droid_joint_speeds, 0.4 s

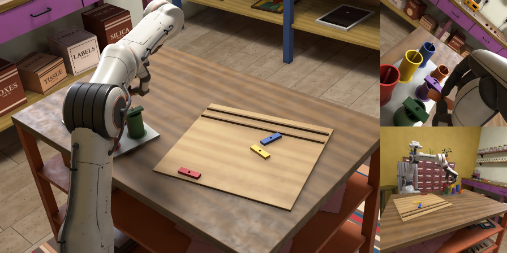R joints -19 26 70 15 81 -95, 619 341 129, 0 5 -100, 15 99 5, 3, tips 25 48 155, 26 81 157, 9 64 90, -14 61 80, -31 59 73. Torso joints 351. Base. Camera -312 -599 902, 64 51 -57, 57 -82 -10

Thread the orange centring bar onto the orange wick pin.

[-0.36, 0.32, -0.44, -0.12, -0.34, 0.79, 1.00, 0.000, 0.000, 0.000, 0.000, 0.000, 0.000, 0.000, 0.000, 0.000, 0.000, 0.000, 0.000, 0.000, 0.000, 0.000, 0.000, 0.000, 0.000, 0.000]
